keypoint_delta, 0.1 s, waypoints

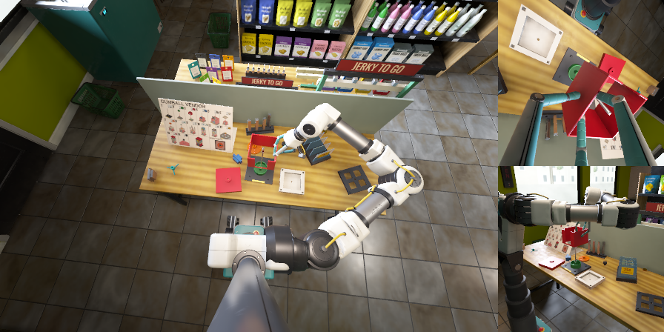R 130 843 399, -34 94 6, -93 -34 16, 0, tips 0 -7 197, 4 3 198, -3 3 199. Base. Camera 1130, 0 93 36, 100 0 0

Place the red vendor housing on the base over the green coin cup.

R500601498567524495434475510t500536481i456473468m547472466 B500501500
